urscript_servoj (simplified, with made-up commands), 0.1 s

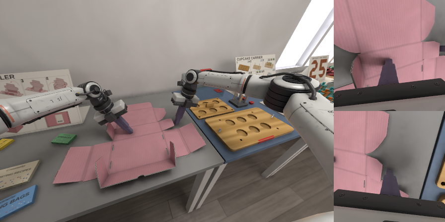R joints 96 36 -103 66 112 -76 27, 581 -216 18, 0 26 -96, -2 -96 -26, 0. L joints 95 17 -105 59 -60 67 -146, 588 38 17, -1 -38 -93, -2 -93 38, 0. Torso joints 295. Base. Camera 152 -26 439, 77 -24 -60, -29 -96 0
right: servoj([1.6671, 0.6337, -1.7967, 1.1506, 1.9532, -1.3278, 0.4796])
right: rq_move(255)
left: servoj([1.6564, 0.2930, -1.8378, 1.0228, -1.0476, 1.1765, -2.5514])
left: rq_move(255)
set_torso([0.295])
set_base([0.000, 0.000, 0.0000])

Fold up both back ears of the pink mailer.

right: servoj([1.6654, 0.6285, -1.7968, 1.1452, 1.9519, -1.3270, 0.4800])
left: servoj([1.6482, 0.2886, -1.8412, 1.0149, -1.0506, 1.1740, -2.5556])
set_base([0.000, 0.000, -0.0003])
